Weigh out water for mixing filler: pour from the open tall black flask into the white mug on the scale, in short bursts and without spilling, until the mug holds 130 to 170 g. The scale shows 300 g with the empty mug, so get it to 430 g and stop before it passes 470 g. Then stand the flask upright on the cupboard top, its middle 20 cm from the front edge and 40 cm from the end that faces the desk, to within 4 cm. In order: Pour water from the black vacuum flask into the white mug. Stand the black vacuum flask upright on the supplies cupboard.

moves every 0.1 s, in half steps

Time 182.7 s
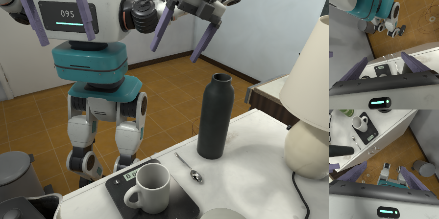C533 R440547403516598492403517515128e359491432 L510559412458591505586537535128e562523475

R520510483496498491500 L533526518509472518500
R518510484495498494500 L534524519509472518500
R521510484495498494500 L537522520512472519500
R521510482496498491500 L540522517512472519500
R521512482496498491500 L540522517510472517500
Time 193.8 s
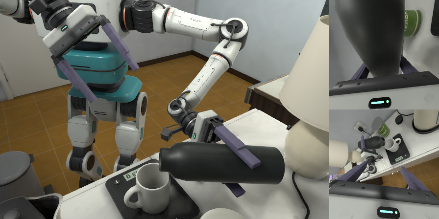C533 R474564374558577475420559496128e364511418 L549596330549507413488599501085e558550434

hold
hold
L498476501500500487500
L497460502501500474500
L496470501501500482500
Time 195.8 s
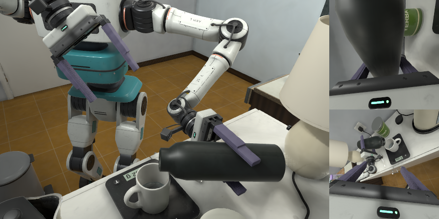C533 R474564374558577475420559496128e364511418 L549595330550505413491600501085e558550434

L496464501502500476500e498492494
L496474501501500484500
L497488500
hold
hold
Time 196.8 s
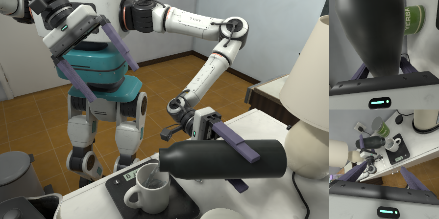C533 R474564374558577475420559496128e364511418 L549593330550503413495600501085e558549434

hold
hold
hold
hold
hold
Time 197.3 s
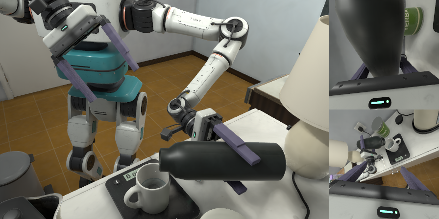C533 R474564374558577475420559496128e364511418 L549594330550504413493600501085e558549434

hold
hold
hold
hold
hold
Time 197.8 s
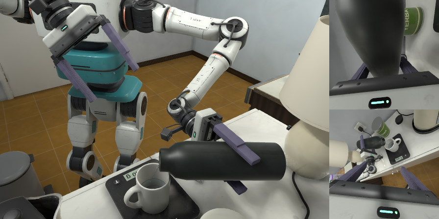C533 R474564374558577475420559496128e364511418 L549594330550504413493600501085e558549434

hold
hold
hold
hold
hold
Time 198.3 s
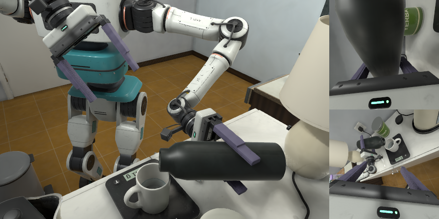C533 R474564374558577475420559496128e364511418 L549594330550504413493600501085e558549434

hold
hold
hold
hold
hold
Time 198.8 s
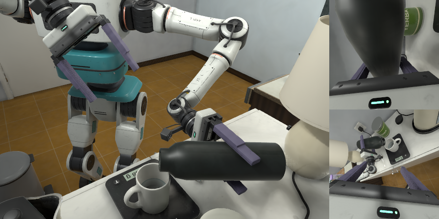C533 R474564374558577475420559496128e364511418 L549594330550504413493600501085e558549434

hold
hold
hold
hold
hold
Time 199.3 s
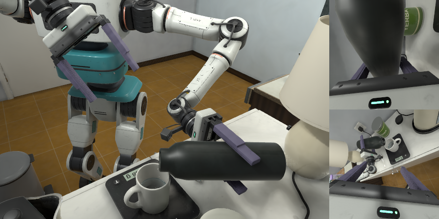C533 R474564374558577475420559496128e364511418 L549594330550504413493600501085e558549434

hold
hold
hold
hold
hold
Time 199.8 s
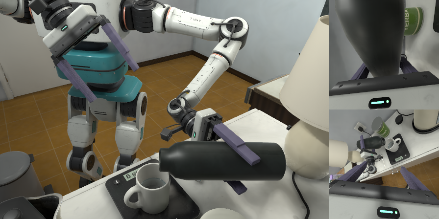C533 R474564374558577475420559496128e364511418 L549594330550504413493600501085e558549434

hold
hold
hold
hold
hold
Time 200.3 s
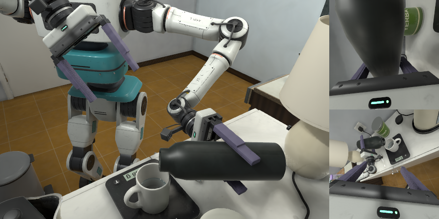C533 R474564374558577475420559496128e364511418 L549594330550504413493600501085e558549434

hold
hold
hold
hold
hold
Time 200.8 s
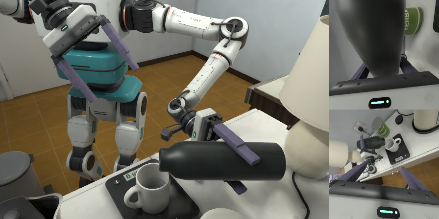C533 R474564374558577475420559496128e364511418 L549594330550504413493600501085e558549434

L497498500500500510500
L496500501500500520500
L497502502499500528500
L496504505498498534500
L496504505498498537500
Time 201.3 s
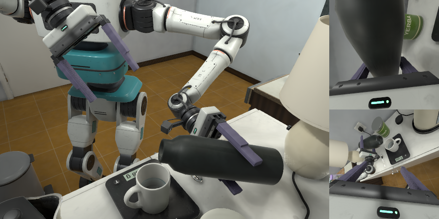C533 R474564374558577475420559496128e364511418 L549595330548513414473596500085e559548437

L496502505499500536500
L498502507499500536500
L497502510499498536500
L497502510496498535500
L498502511496500535500
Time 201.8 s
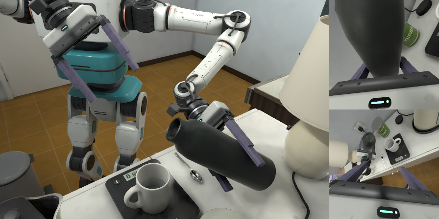C533 R474564374558577475420559496128e364511418 L548597332543527414444583497085e562546443

L501502512499500536500
L501500512499500536500
L501500514498500534500
L501502514498500534500
L501502514499500536500
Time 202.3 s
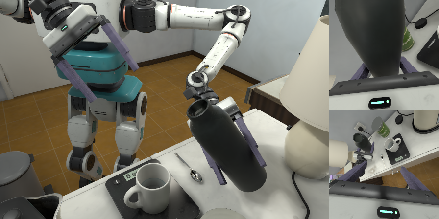C533 R474564374558577475420559496128e364511418 L548598335530538413417555495085e564543453

L502502516498502537500
L502504516498504537500e507498542
L503506518499504536500e503502540
L500508517501504534500
L500512517500504533500
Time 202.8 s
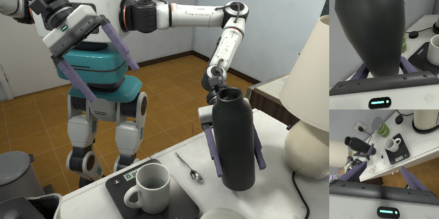C533 R474564374558577475420559496128e364511418 L549601339512545411402522498085e565542465

L502516516500506530500
L501520514500506527500
L500526510500504517500
L500530507500502507500
L499524506502500503500
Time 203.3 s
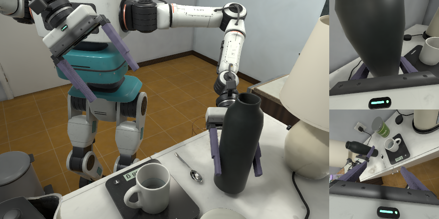C533 R474564374558577475420559496128e364511418 L549608342499545411400501502085e565545469

L500516503
L498510501
L498506501
L500502503500500500500
hold
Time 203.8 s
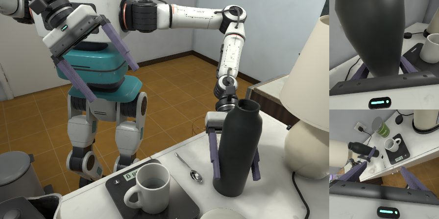C533 R474564374558577475420559496128e364511418 L549611342499545411400500502085e565547468

hold
hold
hold
L498498501
L498500501
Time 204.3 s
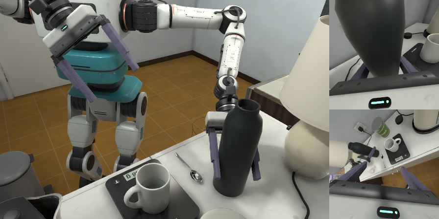C533 R474564374558577475420559496128e364511418 L549611342499545411400500502085e565547468

hold
hold
L500502500500500500527
hold
hold
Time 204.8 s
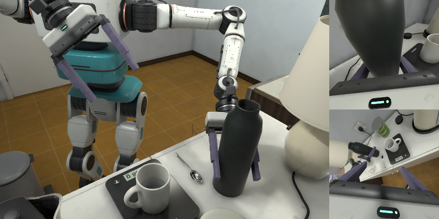C533 R474564374558577475420559496128e364511418 L549611342498545411400500502085e565547468

hold
hold
hold
L501500504500500500516
L501492522
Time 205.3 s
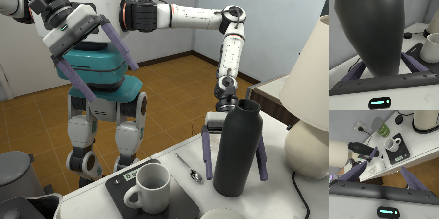C533 R474564374558577475420559496128e364511418 L549611342498545411400500502122e565547469

L501484542
L500474560
L501466572
L502462573
L501458569
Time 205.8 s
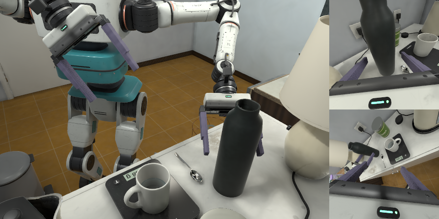C533 R474564374558577475420559496128e364511418 L549603359499545411400500501128e562540486

L501456562
L501458554
L500464543
L501472532
L500484517
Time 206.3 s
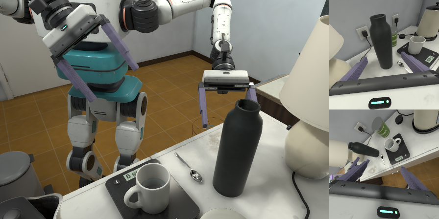C533 R474564374558577475420560496128e364511418 L550593373499545411400500502128e555529500

hold
hold
hold
hold
hold
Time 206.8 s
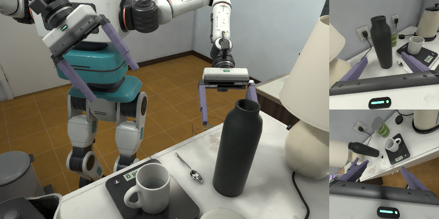C533 R474564374558577475420559496128e364511418 L550592374498545411400500502128e555528501

hold
hold
hold
hold
hold
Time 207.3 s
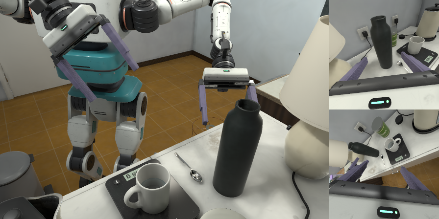C533 R474564374558577475420559496128e364511418 L550592374498545411400500502128e555528501

hold
hold
hold
hold
hold
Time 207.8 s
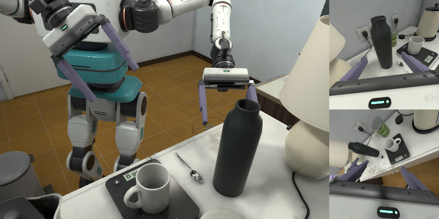C533 R474564374558577475420559496128e364511418 L550592374498545411400500502128e555528501

hold
hold
hold
hold
hold
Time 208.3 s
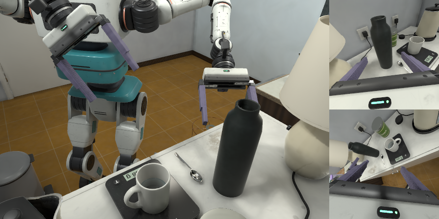C533 R474564374558577475420559496128e364511418 L550592374498545411400500502128e555528501

done
